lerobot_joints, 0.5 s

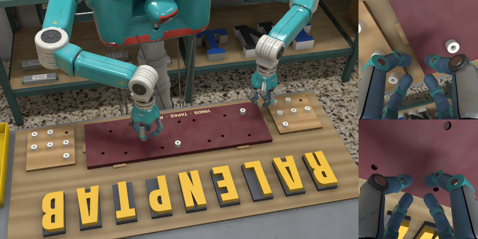R joints 81 37 -75 78 88 -85 -5, 525 -141 83, 0 -1 -100, 46 89 -1, 25, tips 0 -19 123, 19 0 123, 0 19 123, -19 0 123. L joints 73 57 -71 96 -93 85 -20, 489 259 84, 0 1 -100, 30 -95 0, 26, tips 0 20 123, 20 0 123, 0 -20 123, -20 0 123. Torso joints 471. Base. Camera 1440 -298 1115, -66 19 -73, 28 96 0
{"right_j1.pos": 81.2, "right_j2.pos": 36.6, "right_j3.pos": -75.2, "right_j4.pos": 78.1, "right_j5.pos": 87.5, "right_j6.pos": -85.4, "right_j7.pos": -5.3, "right_grip.pos": 20, "right_thumb_x.pos": 0.0, "right_thumb_y.pos": -19.1, "right_thumb_z.pos": 122.9, "right_index_x.pos": 19.0, "right_index_y.pos": 0.0, "right_index_z.pos": 122.6, "right_middle_x.pos": 0.0, "right_middle_y.pos": 19.4, "right_middle_z.pos": 123.0, "right_ring_x.pos": -19.0, "right_ring_y.pos": 0.0, "right_ring_z.pos": 122.9, "left_j1.pos": 72.6, "left_j2.pos": 57.0, "left_j3.pos": -70.6, "left_j4.pos": 95.5, "left_j5.pos": -93.4, "left_j6.pos": 84.9, "left_j7.pos": -19.7, "left_grip.pos": 21, "left_thumb_x.pos": 0.0, "left_thumb_y.pos": 19.6, "left_thumb_z.pos": 123.0, "left_index_x.pos": 20.2, "left_index_y.pos": 0.0, "left_index_z.pos": 123.0, "left_middle_x.pos": 0.0, "left_middle_y.pos": -19.9, "left_middle_z.pos": 122.7, "left_ring_x.pos": -19.9, "left_ring_y.pos": 0.0, "left_ring_z.pos": 122.8, "t1.pos": 470.9, "forward.pos": 0.0, "left.pos": 0.0, "turn_left.pos": 0.0}

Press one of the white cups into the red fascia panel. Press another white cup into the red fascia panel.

{"right_j1.pos": 75.6, "right_j2.pos": 56.2, "right_j3.pos": -74.8, "right_j4.pos": 94.3, "right_j5.pos": 88.6, "right_j6.pos": -83.2, "right_j7.pos": -9.2, "right_grip.pos": 21, "right_thumb_x.pos": 0.0, "right_thumb_y.pos": -19.4, "right_thumb_z.pos": 123.0, "right_index_x.pos": 19.9, "right_index_y.pos": 0.0, "right_index_z.pos": 122.9, "right_middle_x.pos": 0.0, "right_middle_y.pos": 19.9, "right_middle_z.pos": 123.1, "right_ring_x.pos": -19.7, "right_ring_y.pos": 0.0, "right_ring_z.pos": 123.1, "left_j1.pos": 70.0, "left_j2.pos": 63.3, "left_j3.pos": -69.6, "left_j4.pos": 89.7, "left_j5.pos": -91.7, "left_j6.pos": 83.6, "left_j7.pos": -32.1, "left_grip.pos": 21, "left_thumb_x.pos": 0.0, "left_thumb_y.pos": 18.9, "left_thumb_z.pos": 123.6, "left_index_x.pos": 20.3, "left_index_y.pos": 0.0, "left_index_z.pos": 122.9, "left_middle_x.pos": 0.0, "left_middle_y.pos": -20.0, "left_middle_z.pos": 122.7, "left_ring_x.pos": -20.0, "left_ring_y.pos": 0.0, "left_ring_z.pos": 122.8, "t1.pos": 470.3, "forward.pos": 0.0, "left.pos": 0.0, "turn_left.pos": 0.0}
